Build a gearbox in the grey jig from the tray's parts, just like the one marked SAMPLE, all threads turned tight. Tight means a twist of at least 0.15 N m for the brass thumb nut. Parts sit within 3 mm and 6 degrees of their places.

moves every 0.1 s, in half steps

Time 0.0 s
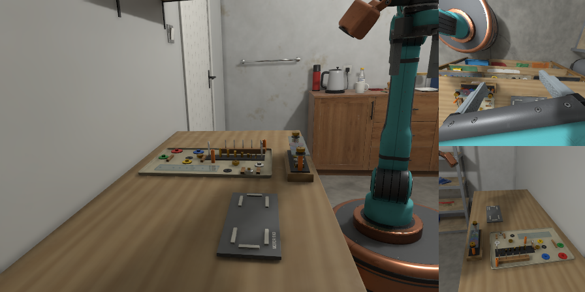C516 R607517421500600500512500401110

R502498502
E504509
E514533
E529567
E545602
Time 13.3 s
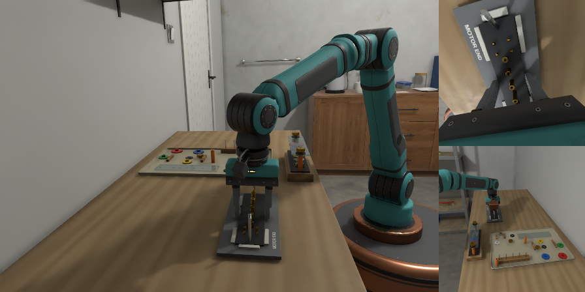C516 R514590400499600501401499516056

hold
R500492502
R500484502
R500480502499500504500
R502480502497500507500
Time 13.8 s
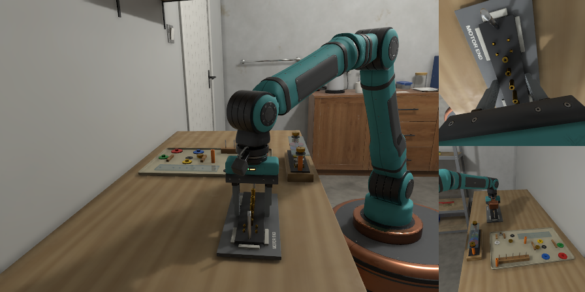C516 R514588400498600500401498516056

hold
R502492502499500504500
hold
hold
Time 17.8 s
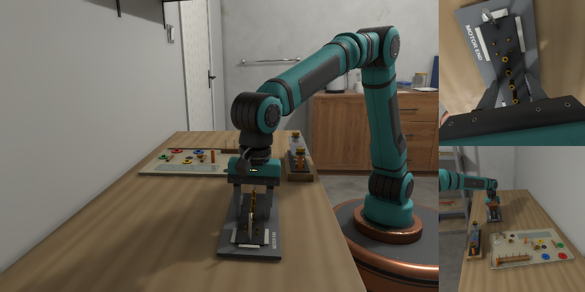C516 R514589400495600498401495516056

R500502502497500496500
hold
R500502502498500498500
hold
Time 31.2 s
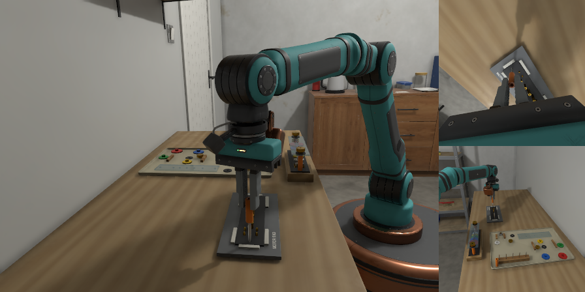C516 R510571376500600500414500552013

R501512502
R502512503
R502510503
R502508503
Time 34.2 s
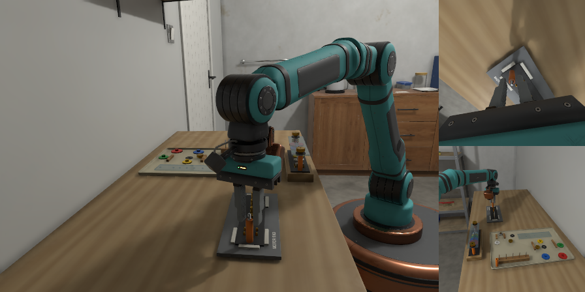C516 R510578376500600500414500552023

R515446571
R521462609
R526478629
R527492638
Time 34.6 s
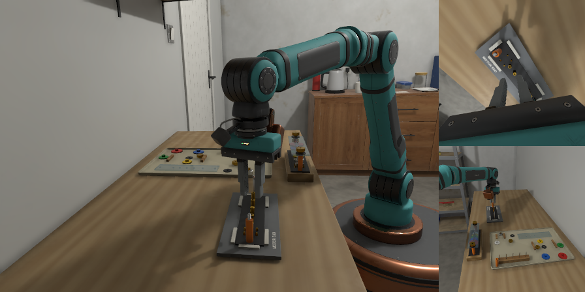C516 R514572394500600500414500552023

R528496639
R528496640
R529496641
R529496641
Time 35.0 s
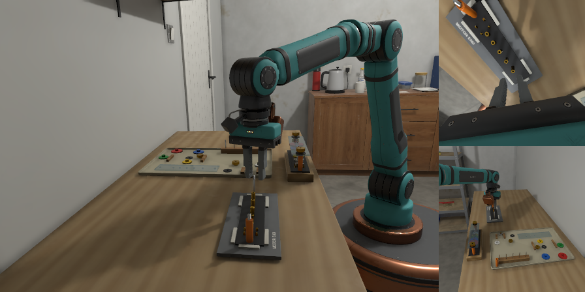C516 R518572418500600499414501552023

R529496641
R528496640
R528496640
R526496641
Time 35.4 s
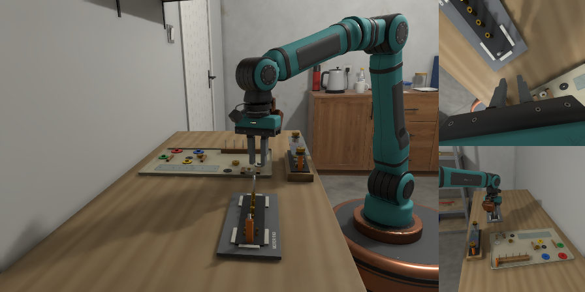C516 R523572441500600499414501552023

R529496641
R529498641
R528498640
R528498640
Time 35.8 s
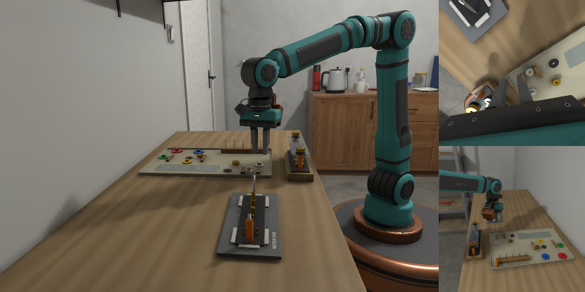C516 R527572462500600499414501552023

R528496640
R529496641
R528496642
R526498641
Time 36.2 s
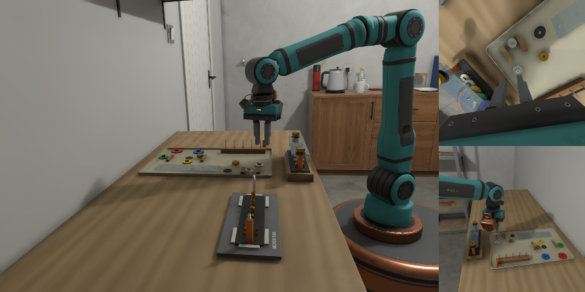C516 R532572489500600499414501552023

R526498641503498501500
R528498640
R528496640
R528496637
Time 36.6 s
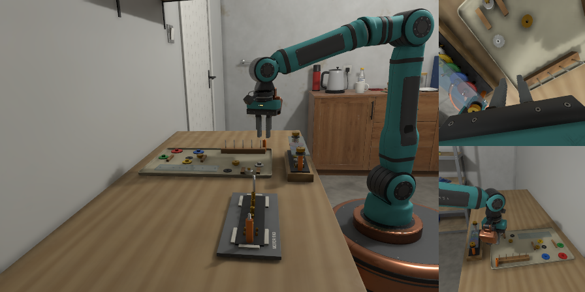C516 R537572513500600499414500551023

R526498631
R520508604
R515514572
R508514537
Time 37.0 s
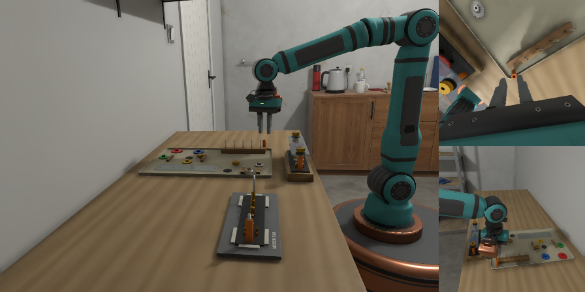C516 R540573528500600499414500551023

hold
hold
R500498500
hold
hold
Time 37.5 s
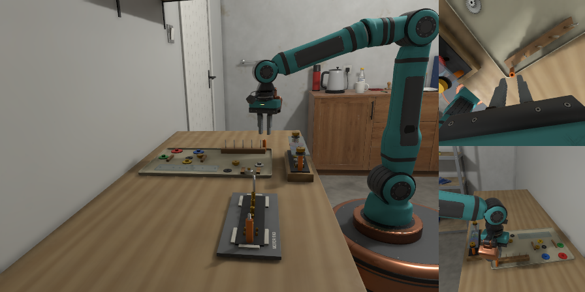C516 R540575530500600500414500551023

hold
R502498499
hold
R501498497
hold
R502498499
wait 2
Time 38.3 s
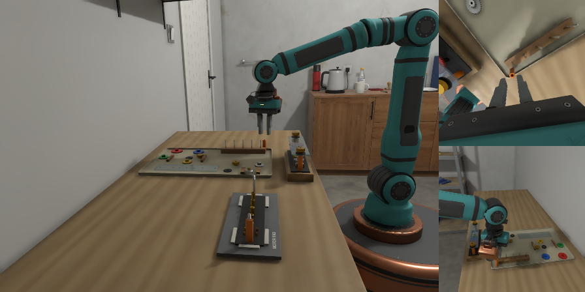C516 R540575530500600500414500551023

R500512500
R499524498
R499536498
R500538500
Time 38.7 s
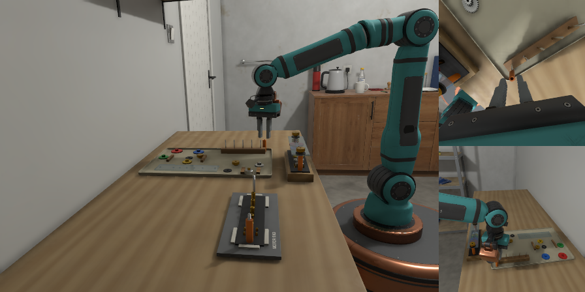C516 R540579530500600500414500551023

R501536502
R503530501
R502518499
hold
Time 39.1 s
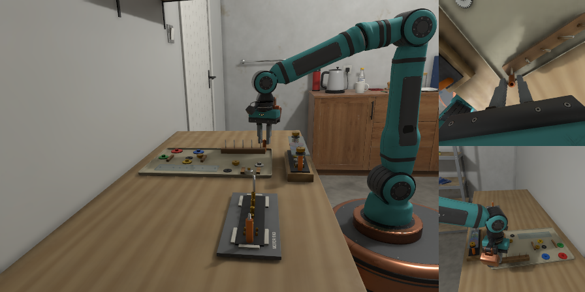C516 R540584530500600500414500551023

hold
hold
R503496501500500500478
hold
R503494501
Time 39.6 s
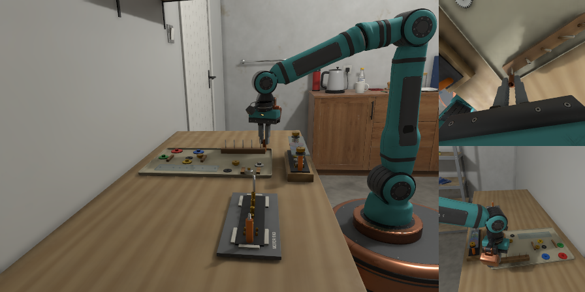C516 R540584530500600500414500551013

R502492499
R502476499
R500456500
R500420500
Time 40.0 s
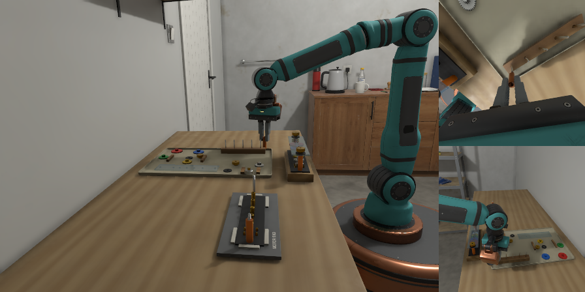C516 R540580530500600500414500551013

R499396494
R494400462
R487424424
R479458389500502500500
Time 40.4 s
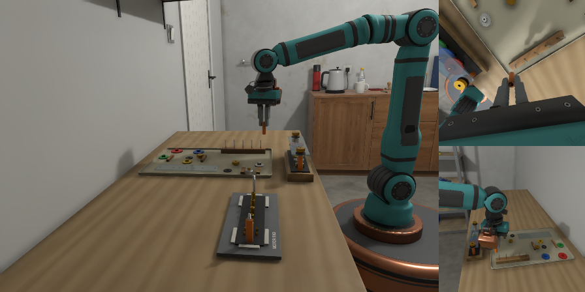C516 R538564523500600501414500551013

R475480371
R473494365
R474498364
R475500363
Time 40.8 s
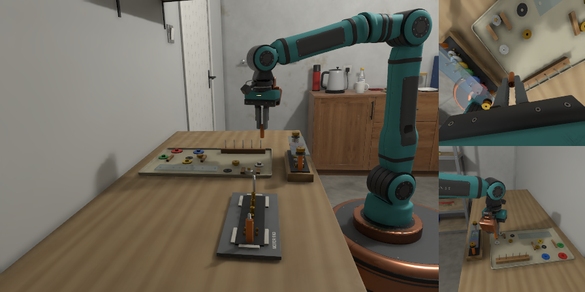C516 R534563503500600501415499552013

R474500361
R474500361
R473500362
R474500364
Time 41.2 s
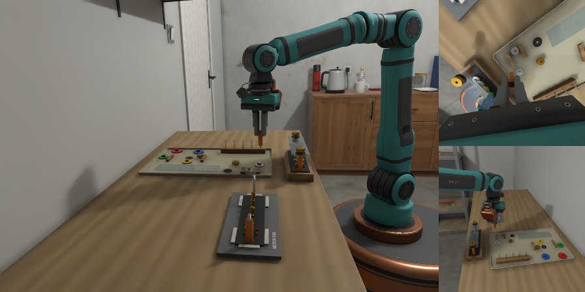C516 R529563477500600501414499552013

R474500364497502499500
R475500363
R472500362
R474498363498500501500
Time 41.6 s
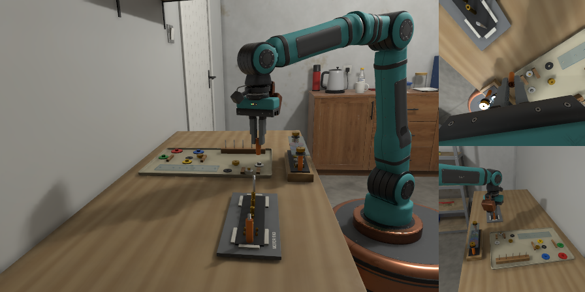C516 R524563453500600501415500553013

R472498364
R473500366
R476502374
R480510399
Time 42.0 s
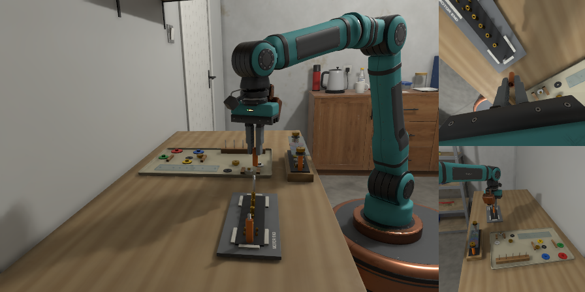C516 R519563431500600501415500553013

R488514432
R493512466
hold
R502500499498502501500
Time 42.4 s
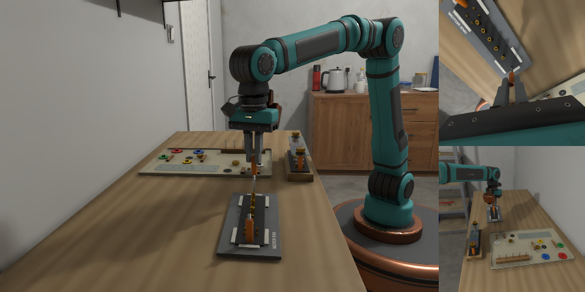C516 R518565424500600500415500553013

hold
hold
hold
R501500502
R501506502
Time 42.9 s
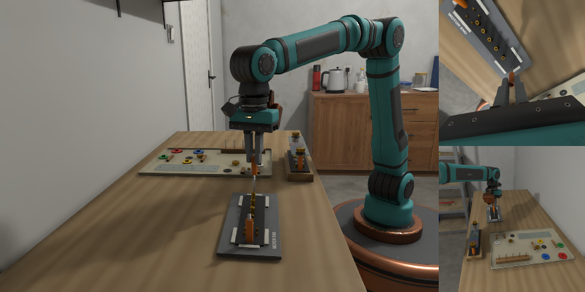C516 R518566424500600500415500553013

R501510502
R501512502
R502512503
R502516503
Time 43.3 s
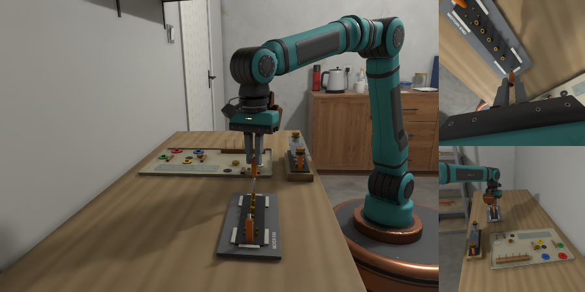C516 R518567424499600500415500553013

R501520502
R501512502
R501510502
R501510502
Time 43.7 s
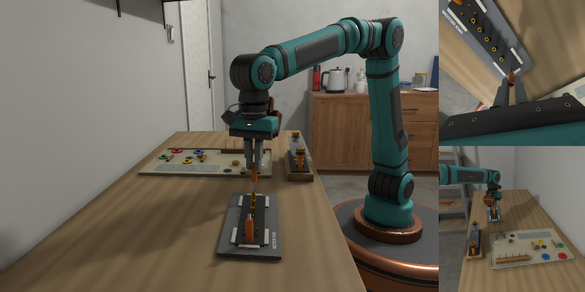C516 R518570424500600500415500553013

R501510502
R502510503
R502510503
R502510503
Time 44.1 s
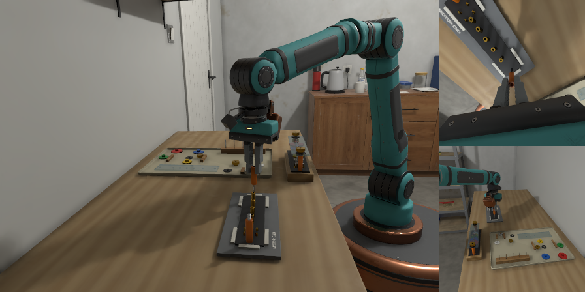C516 R518573424500600500415500553013

R501510502
R501510502
R501510502
R503510501
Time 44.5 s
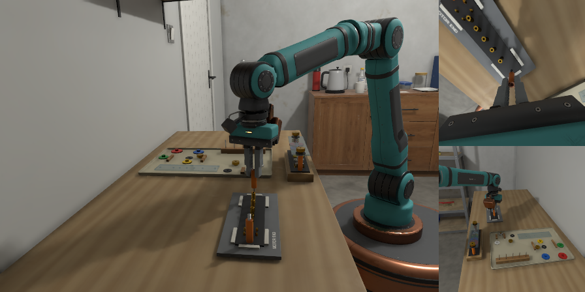C516 R518575424500600500415500553013

R503510501
R503512501
R501512502
R501512502
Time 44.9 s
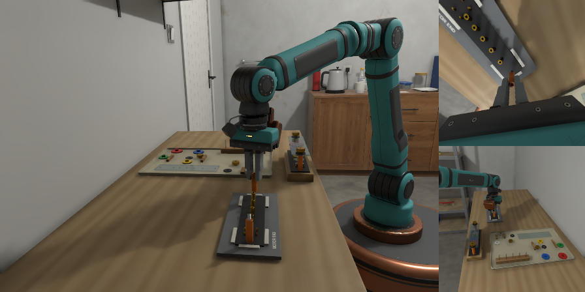C516 R518577424500600500415500553013

R501510502
R502510503
R502510503
R502510503
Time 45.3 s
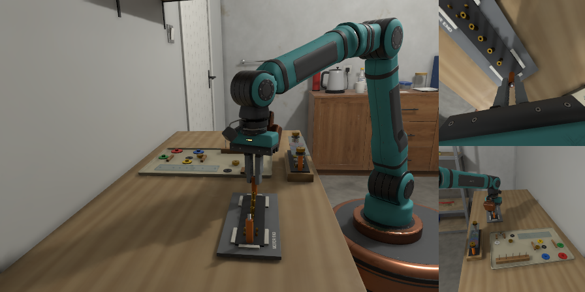C516 R518580424500600500415500553013

R501510502
R501510502
hold
hold
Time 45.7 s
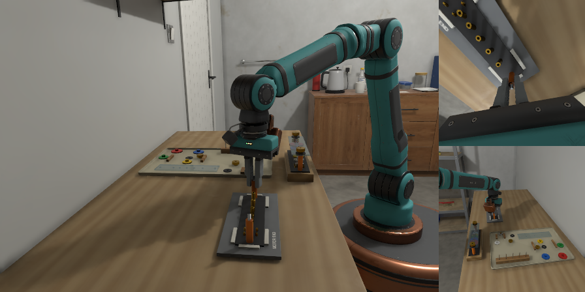C516 R518582424500600500415500553013

hold
R501498502500500500510
hold
R501496502
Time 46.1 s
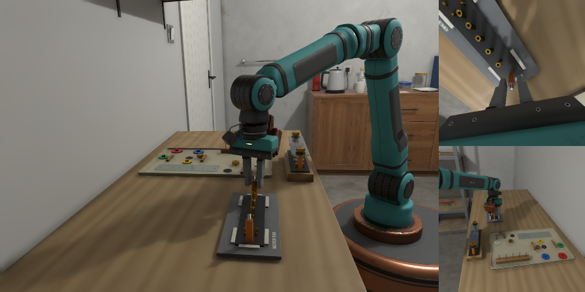C516 R518582424500600500415500553023

R501490502
R501474502
R503458508
R503446538500498500500
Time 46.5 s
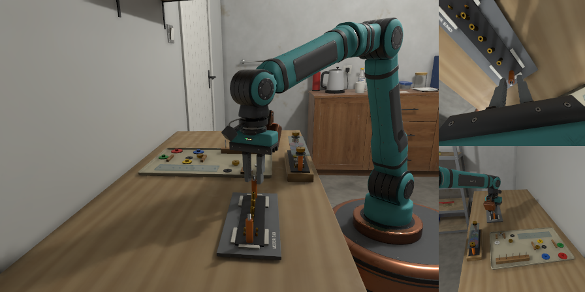C516 R518579424500600500415500553023

R504448573500496500500
R505464610
R505480631500494500500
R505492640500494500500
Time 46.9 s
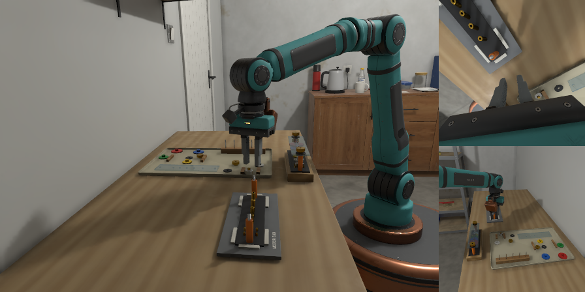C516 R518572443500600500414500551023

R506496641500494500500
R506498642500494500500
R506500635
R503508608503496501500
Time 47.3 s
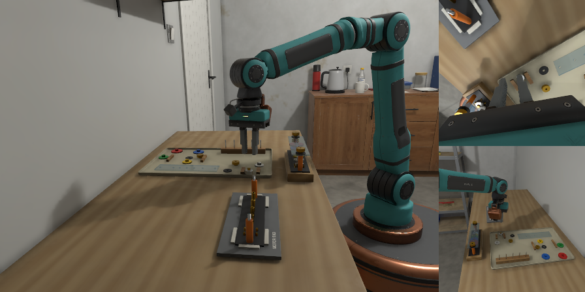C516 R519572466500600499412501548023

R502514574
R503514539503498501500
R502506517
hold
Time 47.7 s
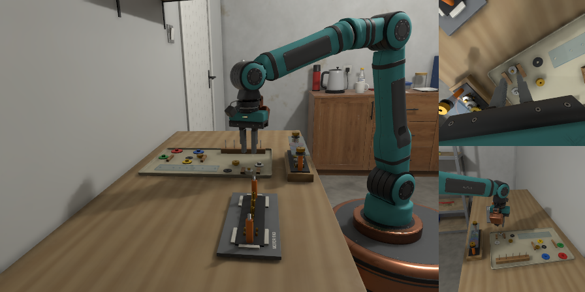C516 R519575473500600500412500547023

hold
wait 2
R501514502500500500493
R501532502
R501556502
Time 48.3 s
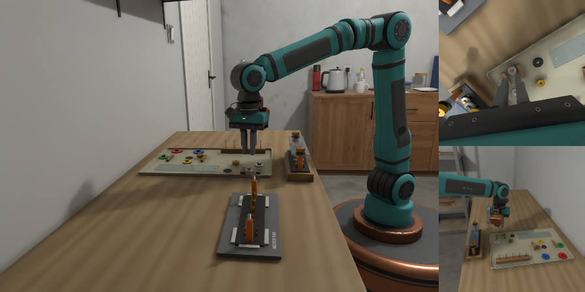C516 R519577473500600500412500547016

R501566502
R501560502
R501546502
R503524501
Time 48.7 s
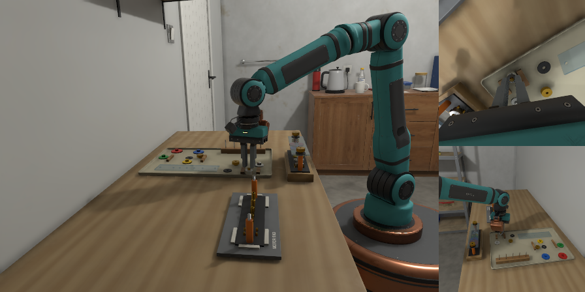C516 R519587473500600500412500547016

hold
hold
hold
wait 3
R500496504
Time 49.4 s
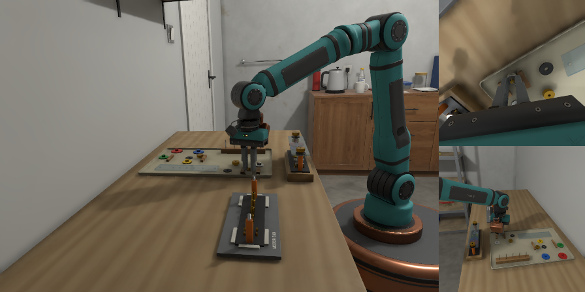C516 R519589473500600500412500547016

hold
hold
hold
hold
R502498499500500500485
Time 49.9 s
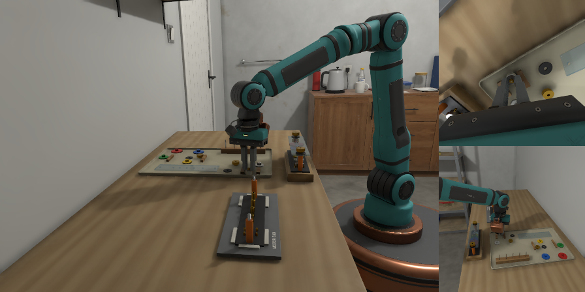C516 R519589473500600500412500547016

R502496499
hold
R501490502
R502476504
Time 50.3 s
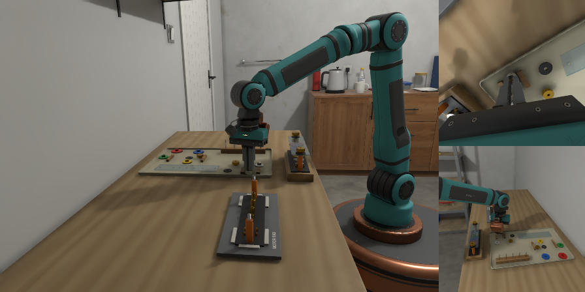C516 R519588473500600500412500547006

R501456502
R503424501
R502400495
R498398467
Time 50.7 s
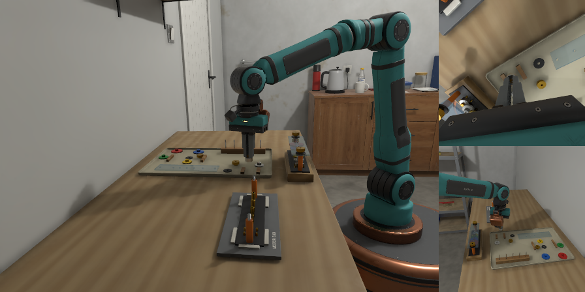C516 R519578473500600500412500547006

R495418432
R493454397
R490480376500502500500
R490494367
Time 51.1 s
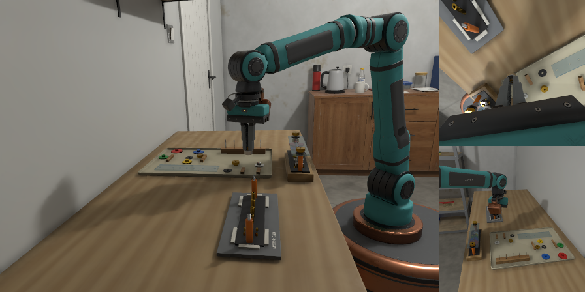C516 R518567456500600501412499548006

R491498366
R492498365497502499500
R490498366
R490498366
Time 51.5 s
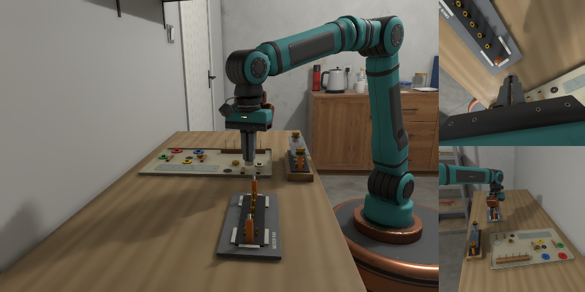C516 R516567432500600501413500549006

R490498366
R492498367498502501500
R490498368
R490498368
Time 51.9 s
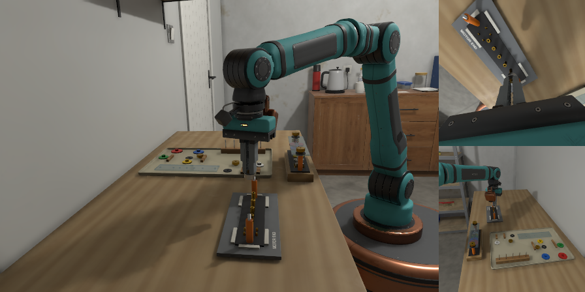C516 R514568409500600501413499550006

R489498368
R490502370
R491512379498502501500
R495542415
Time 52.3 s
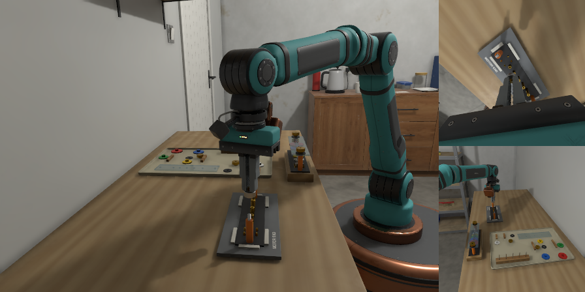C516 R512569387500600501413499550006

R499570454
R500578488
R503564501
R501536502
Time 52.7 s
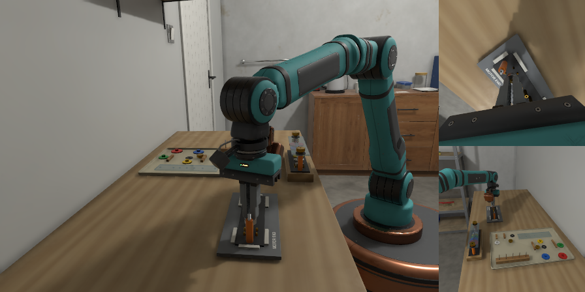C516 R512582384500600500414500550006

R501516502
hold
hold
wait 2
R503500501
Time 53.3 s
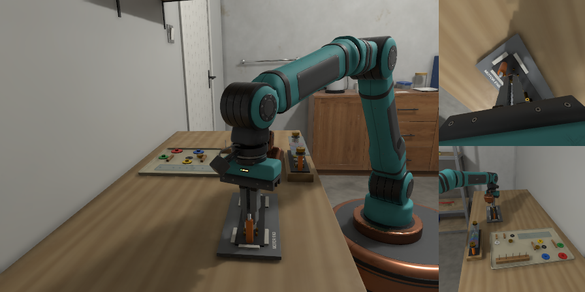C516 R512583384500600500414500550006

R503506501
R503510501
R501510502
R501510502
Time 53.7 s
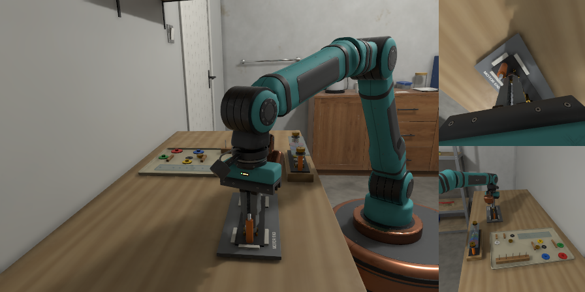C516 R512585383500600500414500550006

R501508502
R501506502
hold
hold
R501496502500500500510
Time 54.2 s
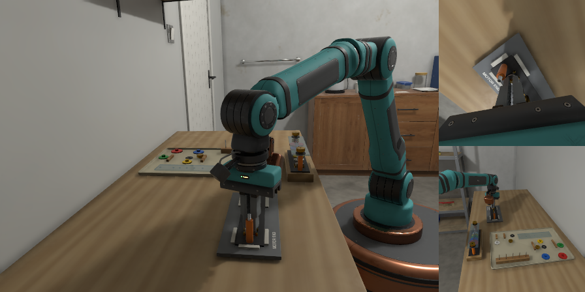C516 R512586383500600500414500550006

hold
hold
R503490501
R503474501
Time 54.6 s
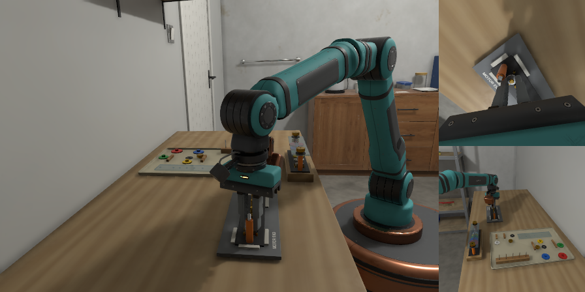C516 R512586383500600500414500550016

R503454505
R501430518
R500418539
R495432575
